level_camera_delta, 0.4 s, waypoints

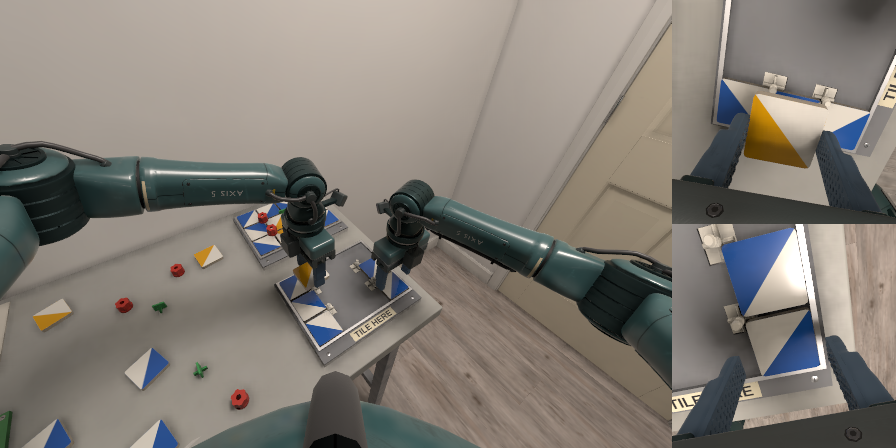R 128 515 393, -1 100 0, 82 1 57, 66. L -51 457 364, 0 100 0, 57 0 -82, 55. Base. Head 0 42. Camera 571, 0 68 74, 100 0 0

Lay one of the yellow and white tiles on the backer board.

R527438448501460499500 L501500500500500500490 B500500500 E500500
